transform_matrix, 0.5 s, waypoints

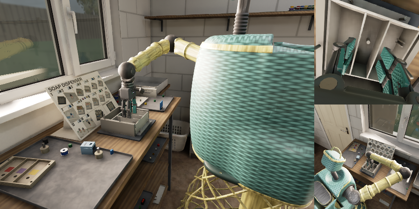R 545 41 991, 0 0 -100, -21 98 0, 56. Base. Camera -56 735 1397, 48 -79 -37, -85 -52 -1
matrix: -0.978 -0.207 0.002 0.545 -0.207 0.978 0.003 0.041 -0.003 0.003 -1.000 0.991; gripper: 0.056
base: 0.000 0.000 0.000

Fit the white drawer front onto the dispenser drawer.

matrix: -0.982 0.187 0.007 0.574 0.187 0.982 0.001 -0.021 -0.007 0.002 -1.000 1.057
